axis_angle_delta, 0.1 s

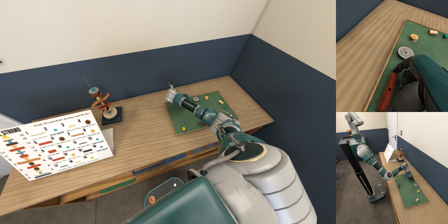R 577 -390 23, 37 -8 -93, -21 -98 0, 58, tips 15 -3 125, 15 97 125, 6 43 74, -10 41 66, -22 39 60. Base. Head -28 55. Camera 117 -38 687, 51 -26 -82, -46 -89 0

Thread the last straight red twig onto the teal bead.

position: 0.0 0.0 0.0; rotation: -0.79 0.50 0.36 0.1; gripper: 5.2; thumb: -0.1 0.3 0.0; index: -0.1 -0.7 0.0; middle: 0.0 0.0 0.0; little: 0.0 0.0 0.0
base: 0.0 0.0 0.0
head: 0.1 0.0
